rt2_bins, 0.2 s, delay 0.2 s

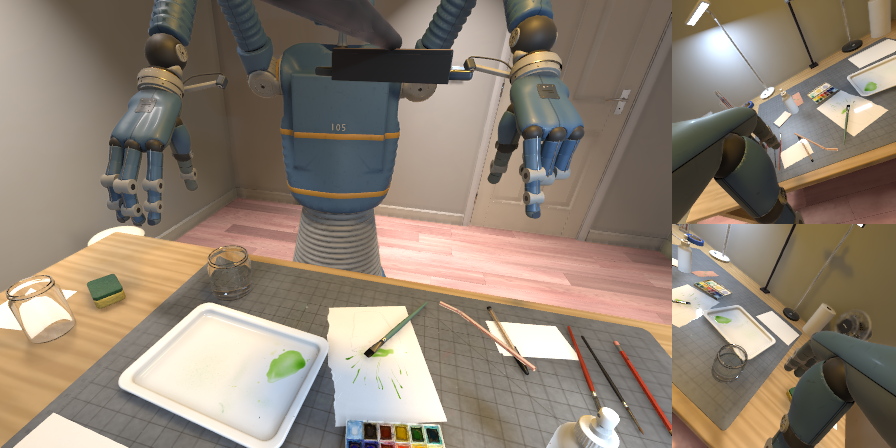R 715 -338 177, 0 0 -100, 100 0 0, 154, tips 26 -16 197, 37 165 199, 7 167 200, -22 168 194. L 705 389 221, 0 0 -100, -100 0 0, 109, tips 27 17 196, 26 -165 198, 11 -70 120, -18 -64 107. Camera 1335 54 445, -89 -4 -45, -6 100 2

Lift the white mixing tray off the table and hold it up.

0 135 129 127 139 133 114 31 128 129 128 128 125 129 128 127 128 128 127 128 135 119 125 126 127 126 120 128 127 128 128 135 128 128 128 128 128 128 128
